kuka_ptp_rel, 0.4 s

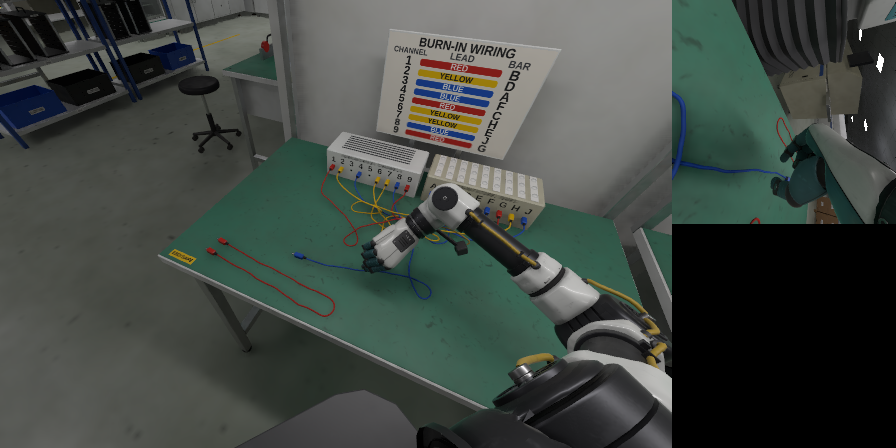R joints 4 58 111 104 -78 -115, 410 -293 886, 53 30 -80, -51 86 -1, 13, tips 15 27 124, 15 67 125, 7 43 74, -10 40 66, -22 39 59. Torso joints 334. Base. Head -25 44. Camera 86 -40 1435, 62 -30 -73, -42 -91 2

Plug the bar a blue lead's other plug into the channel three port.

PTP_REL {A1 1.07, A2 -1.60, A3 -0.19, A4 -1.46, A5 -1.47, A6 0.92}
GRIP(12.9)
SET_base({forward 26.7, left 17.9, turn_left 3.66})
